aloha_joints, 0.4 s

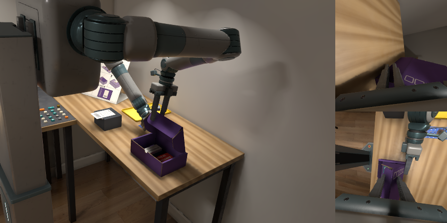R joints 89 11 -117 99 96 -64 -4, 481 7 186, -19 -1 -98, 98 -1 -19, 42. L joints 63 27 -124 74 14 28 129, 540 11 31, 0 -87 -50, 0 -50 87, 13. Torso joints 927. Base. Camera -283 -891 766, 62 67 -42, 76 -64 10
[1.093, 0.470, -2.161, 1.285, 0.253, 0.488, 2.257, 0.10, 1.546, 0.187, -2.044, 1.735, 1.672, -1.121, -0.076, 0.33, 0.927, 0.000, 0.000, 0.000]

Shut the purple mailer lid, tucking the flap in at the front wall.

[1.092, 0.469, -2.160, 1.282, 0.253, 0.488, 2.258, 0.10, 1.512, 0.064, -2.227, 2.110, 0.912, -1.225, 0.712, 0.32, 0.927, 0.000, 0.000, 0.000]
